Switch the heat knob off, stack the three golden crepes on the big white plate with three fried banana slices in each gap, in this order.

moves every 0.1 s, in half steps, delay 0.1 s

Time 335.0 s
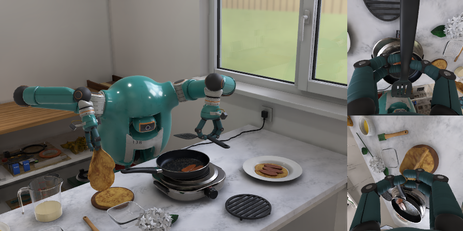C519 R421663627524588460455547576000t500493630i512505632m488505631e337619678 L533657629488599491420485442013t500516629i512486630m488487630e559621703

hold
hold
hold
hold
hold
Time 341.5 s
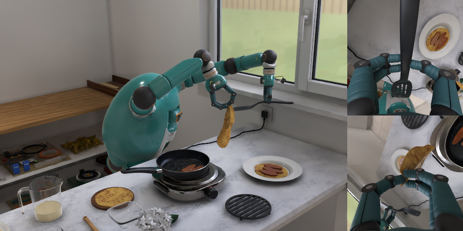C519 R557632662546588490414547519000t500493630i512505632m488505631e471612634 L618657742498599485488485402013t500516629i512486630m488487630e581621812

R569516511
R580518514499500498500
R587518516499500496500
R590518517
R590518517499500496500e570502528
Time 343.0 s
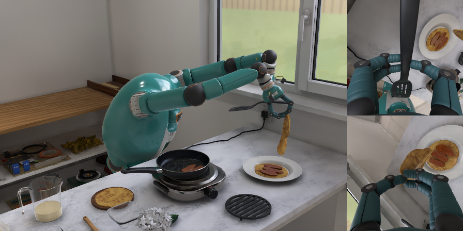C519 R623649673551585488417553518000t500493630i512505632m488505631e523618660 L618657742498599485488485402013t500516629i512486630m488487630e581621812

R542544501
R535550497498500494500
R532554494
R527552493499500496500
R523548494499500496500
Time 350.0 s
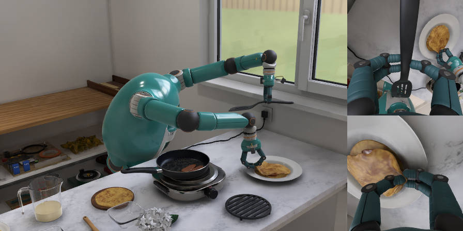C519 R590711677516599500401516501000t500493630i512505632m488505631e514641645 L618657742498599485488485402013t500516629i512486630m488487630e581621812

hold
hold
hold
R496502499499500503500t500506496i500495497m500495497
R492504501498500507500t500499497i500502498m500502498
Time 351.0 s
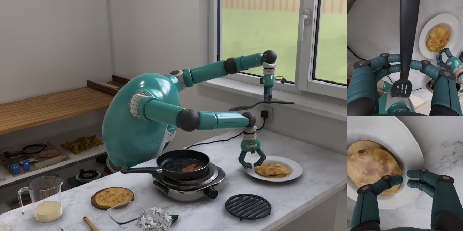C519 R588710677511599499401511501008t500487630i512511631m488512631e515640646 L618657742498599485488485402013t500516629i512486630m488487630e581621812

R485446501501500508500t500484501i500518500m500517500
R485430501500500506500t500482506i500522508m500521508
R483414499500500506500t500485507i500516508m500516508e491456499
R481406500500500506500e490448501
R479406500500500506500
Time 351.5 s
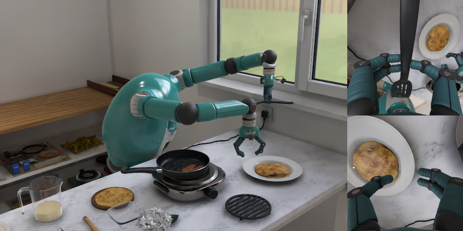C519 R583690677504600500400504501056t500463636i512537638m488536638e513629645 L618657742498599485488485402013t500516629i512486630m488487630e582621812

R484414501500500506500
R487438500500500506500
R494464500
R497488499
hold
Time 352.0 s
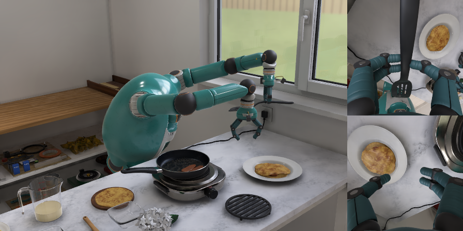C519 R579673677500600500400500501060t500461637i512538639m488538639e512623646 L618657742498599485488485402013t500516629i512486630m488487630e581621812

hold
hold
hold
hold
hold
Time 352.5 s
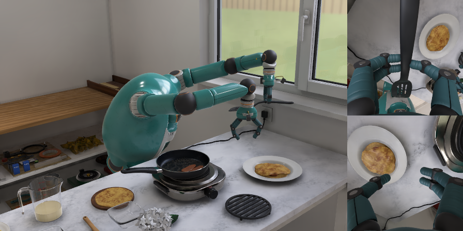C519 R580673677500600500400500501060t500461637i512538639m488538639e512623646 L618657742498599485488485402013t500516629i512486630m488487630e581621812

hold
hold
hold
hold
hold
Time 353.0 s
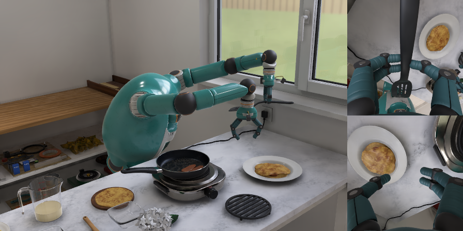C519 R580673677500600500400500501060t500461637i512538639m488538639e512623646 L618657742498599485488485402013t500516629i512486630m488487630e581621812

hold
hold
hold
hold
hold
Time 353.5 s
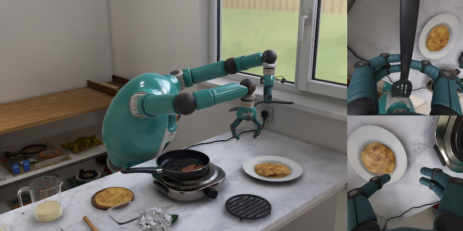C519 R580673677500600500400500501060t500461637i512538639m488538639e512623646 L618657742498599485488485402013t500516629i512486630m488487630e581621812

hold
hold
hold
hold
hold
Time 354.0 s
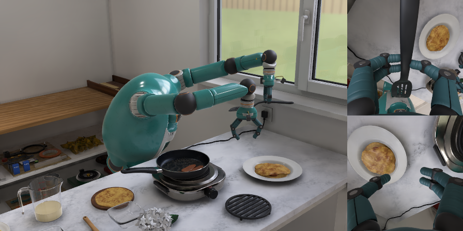C519 R580673677500600500400500501060t500461637i512538639m488538639e512623646 L618657742498599485488485402013t500516629i512486630m488487630e581621812

Li500512495m500513492
hold
hold
hold
hold
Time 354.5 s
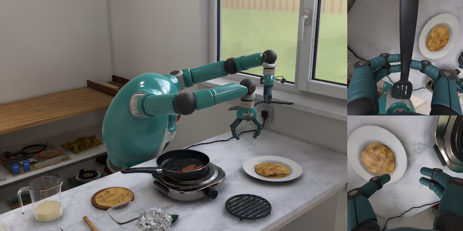C519 R580673677500600500400500501060t500461637i512538639m488538639e512623646 L618657742498599485488485402013t500516629i512486630m488487630e581621812

hold
hold
hold
hold
hold
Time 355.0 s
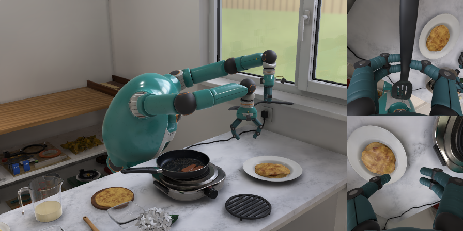C519 R580673677500600500400500501060t500461637i512538639m488538639e512623646 L618657742498599485488485402013t500516629i512486630m488487630e581621812

hold
hold
hold
hold
hold
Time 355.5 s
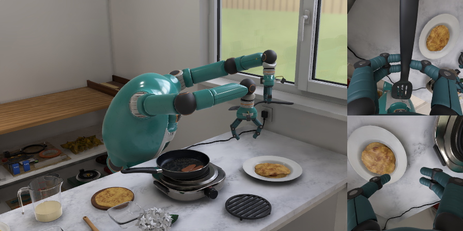C519 R580673677500600500400500501060t500461637i512538639m488538639e512623646 L618657742498599485488485402013t500516629i512486630m488487630e581621812

hold
hold
hold
hold
hold
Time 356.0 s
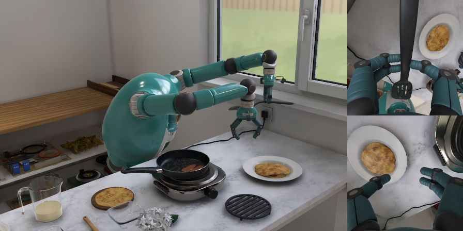C519 R580673677500600500400500501060t500461637i512538639m488538639e512623646 L618657742498599485488485402013t500516629i512486630m488487630e581621812

hold
hold
Li500513493m500512493
hold
hold
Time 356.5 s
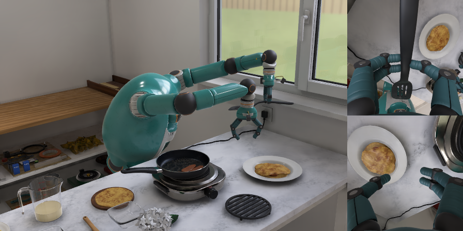C519 R580673677500600500400500501060t500461637i512538639m488538639e512623646 L618657742498599485488485402013t500516629i512486630m488487630e581621812

hold
hold
hold
hold
hold
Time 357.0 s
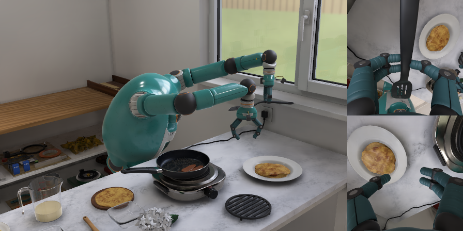C519 R580673677500600500400500501060t500461637i512538639m488538639e512623646 L618657742498599485488485402013t500516629i512486630m488487630e581621812

hold
hold
hold
hold
hold
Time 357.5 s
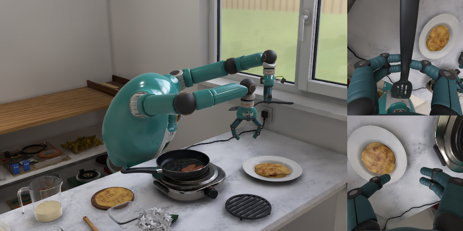C519 R580673677500600500400500501060t500461637i512538639m488538639e512623646 L618657742498599485488485402013t500516629i512486630m488487630e581621812

hold
hold
hold
hold
hold
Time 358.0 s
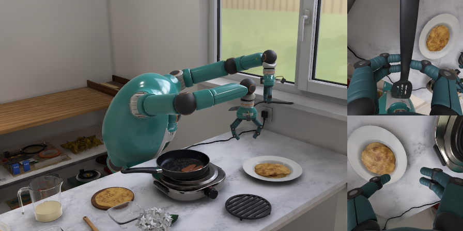C519 R580673677500600500400500501060t500461637i512538639m488538639e512623646 L618657742498599485488485402013t500516629i512486630m488487630e581621812

hold
hold
hold
R498498507500480500500t500493508i500508508m500508508
R494494515500460500500
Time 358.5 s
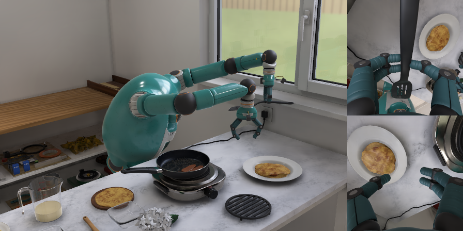C519 R580673677500600500400500501060t500461637i512538639m488538639e512623646 L618657742498599485488485402013t500516629i512486630m488487630e581621812

R492492520500442500500
R490490522500428500500t500498502
R490488526500416500500
R489488531501406502500
R488486533501398502500e507496508
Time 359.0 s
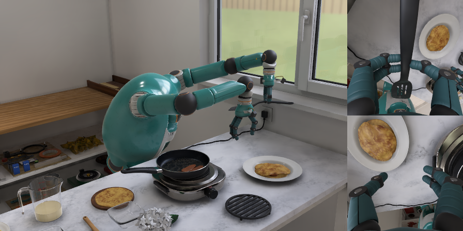C519 R577670683500600500421500439076t500453645i512546647m488546647e513623647 L618657742498599485488485402013t500516629i512486630m488487630e581621812

R486486534500394500500e504494505
R486484534502390499500e503498503
R486484534502388499500e508502506
R486486534500388500500e509500508
R486488534500390500500
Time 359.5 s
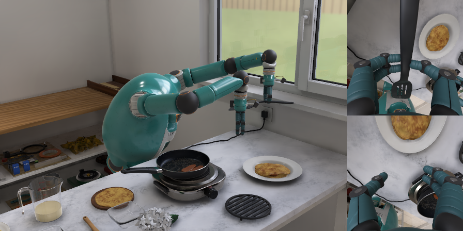C519 R574667691500600500499500400076t500453645i512546647m488546647e514623648 L618656742498599485488485402013t500516629i512486630m488487630e581621812

R488484533500396500500
R487486532500402500500
R488488529500412500500
R489490525501422502500
R492492520501436502500e506494506
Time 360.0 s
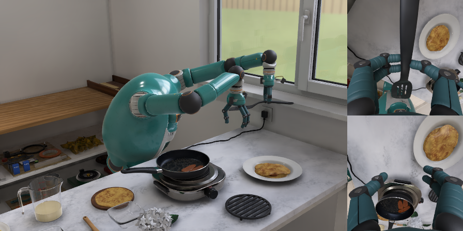C519 R570663701501600500584499446076t500453645i512546647m488546647e518624651 L618657742498599485488485402013t500516629i512486630m488487630e581621812

R494494515500450500500e497478505 Le502500499
R496496508500472500500e495476504
hold
hold
Lm500512494
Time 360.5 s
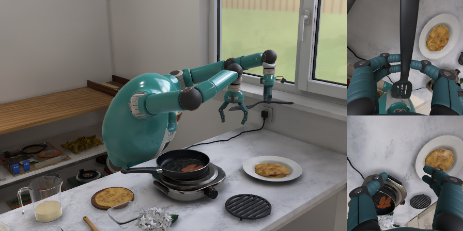C519 R569662703500600500597500474076t500453645i512546647m488546647e517620652 L618657742498599485488485402013t500516629i512486630m488487630e582621812

B500500499
B500499494
B499497484
B499495473
B498494462
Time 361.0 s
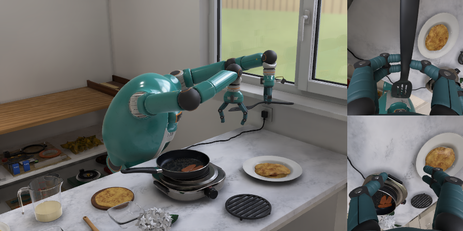C519 R566662699500600500596500471076t500453645i512546647m488546647e511620649 L617657737498599485485485402013t500516629i512486630m488487630e583621805

B497492452
B497491443
B497490436
B496489429
B496488425
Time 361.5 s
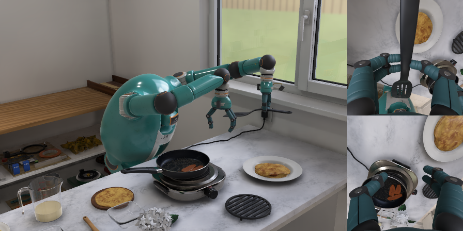C519 R546662676500600500588500452076t500453645i512546647m488546647e480620637 L603657703495599486465485407013t500516629i512486630m488487630e584621774

B496488422
B496487421
B495487422
B495488425
B496489429
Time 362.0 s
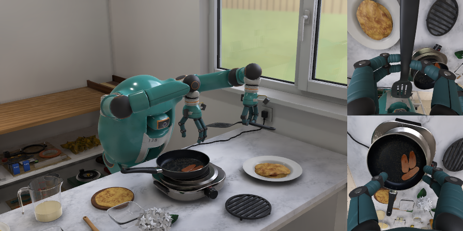C519 R510662650500600500570500428076t500453645i512546647m488546647e435620633 L572657659491599488440485421013t500516629i512486630m488487630e575621734

B497490434
B497491441
B497492449
B498493458
B499495469
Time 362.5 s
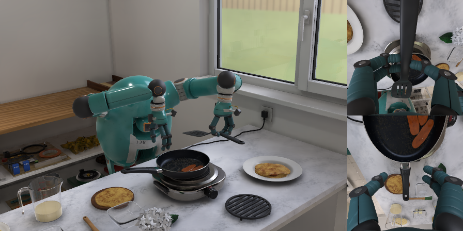C519 R481662640500600500553500415076t500453645i512546647m488546647e408620637 L544657635489599490425485436013t500516629i512486630m488487630e564621711

B499497480
hold
hold
hold
hold
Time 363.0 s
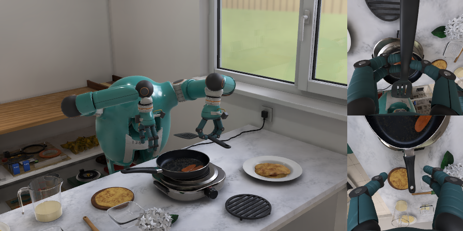C519 R472662638500600500548500412076t500453645i512546647m488546647e399620640 L534657630488599491421485441013t500516629i512486630m488487630e559621704

hold
hold
hold
R506500500500498500500 L530500520500494500500
R511502501503496501500 L561498539497486499500
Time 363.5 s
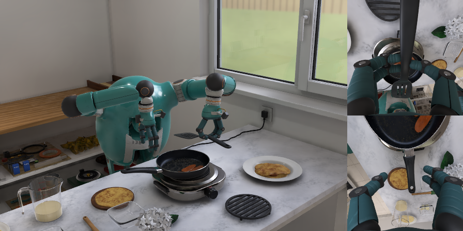C519 R472662638500600500548500412076t500453645i512546647m488546647e399620640 L534657630488599491421485441013t500516629i512486630m488487630e561621705

R516502503503494501500 L582498553497480499500
R516502505503494501500 L588498558497480499500
R515502501503494501500 L589498559497480499500
R515502501503494501500 L589498559497478499500
R518502503501494502500 L591498559497478499500
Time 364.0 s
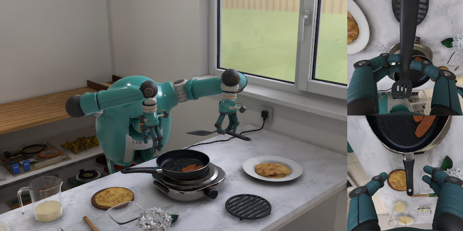C519 R476662638498600502552503415076t500453645i512546647m488546647e404621640 L557656644492599486433484428013t500516629i512486630m488487630e577622724

R520504504501494502500 L591498559499478498500
R528508508503492501500 L591496559499478498500
R538514515505488503500 L585496554497480499500
R559528531506484506500 L564498542497486499500
R577538544508482506500 L540500527499492498500
